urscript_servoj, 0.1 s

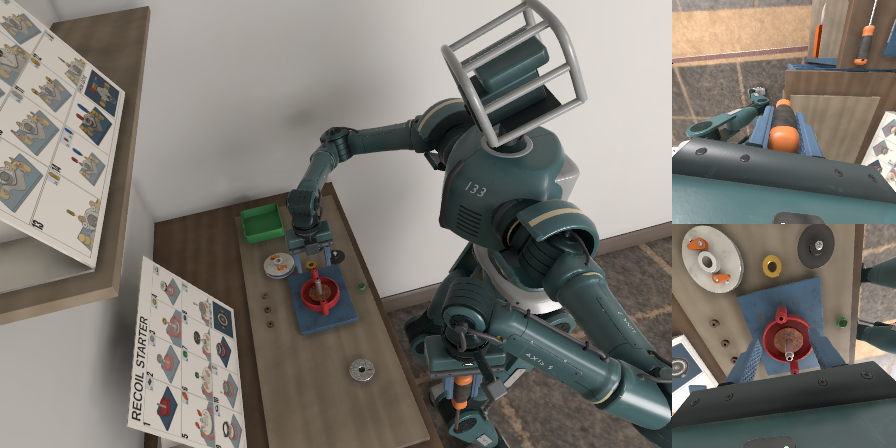R joints 73 34 -75 101 -103 98 -26, 455 -127 112, 0 0 -100, -100 -1 0, 66. L joints 111 89 -83 124 106 -115 116, 296 390 283, -1 4 -100, 98 -20 -2, 29. Torso joints 402. Base. Camera 523 754 1030, -12 -74 -67, -97 24 -10
servoj([1.2786, 0.5968, -1.3122, 1.7645, -1.7962, 1.7026, -0.4569]) # right
rq_move(102) # right
servoj([1.9408, 1.5564, -1.4452, 2.1688, 1.8463, -2.0024, 2.0287]) # left
rq_move(188) # left
set_torso([0.402])
set_base([0.000, 0.000, 0.0000])

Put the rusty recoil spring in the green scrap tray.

servoj([1.2953, 0.4992, -1.3195, 1.7237, -1.7983, 1.7168, -0.4020]) # right
servoj([1.9415, 1.5556, -1.4445, 2.1689, 1.8477, -2.0030, 2.0301]) # left
rq_move(254) # left
